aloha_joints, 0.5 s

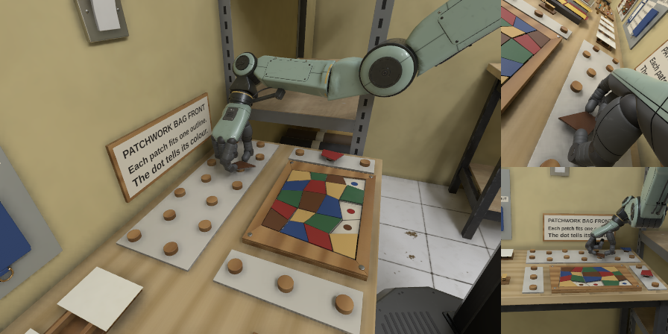R joints 33 41 51 38 -95 -88, 649 -217 3, -5 6 -100, 53 85 2, 20, tips 23 29 129, 23 82 130, 8 53 86, -14 48 77. Torso joints 690. Base. Camera 606 403 384, 2 -85 -53, -100 1 -4
[0.576, 0.707, 0.887, 0.672, -1.664, -1.528, 0.17, 0.023, 0.029, 0.129, 0.023, 0.082, 0.130, 0.008, 0.053, 0.086, -0.014, 0.048, 0.077, 0.690, 0.000, 0.000, 0.000]

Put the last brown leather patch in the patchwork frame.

[0.576, 0.705, 0.928, 0.674, -1.694, -1.504, 0.04, 0.023, 0.037, 0.127, 0.024, 0.074, 0.128, 0.008, 0.053, 0.079, -0.014, 0.049, 0.071, 0.690, 0.000, 0.000, 0.000]
